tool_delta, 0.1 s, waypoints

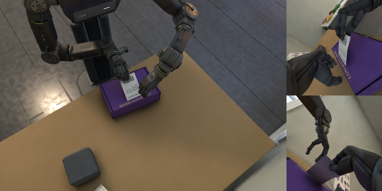R -64 883 560, 37 52 -78, 22 -86 -46, 0, tips 13 35 104, 17 43 106, 4 44 104, -10 42 101, -23 40 91. L 30 901 507, 3 100 -9, 90 2 44, 35, tips 12 -15 104, 18 -63 105, 3 -63 105, -10 -64 102, -23 -66 92. Base. Camera 1038, 1 88 47, 100 -1 0

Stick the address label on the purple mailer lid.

R500485499500500500501t501511496i500490496m500496498r500500500l500500501 L506480504500500500499t500500500i500500500r500500500l500500500 B500500500
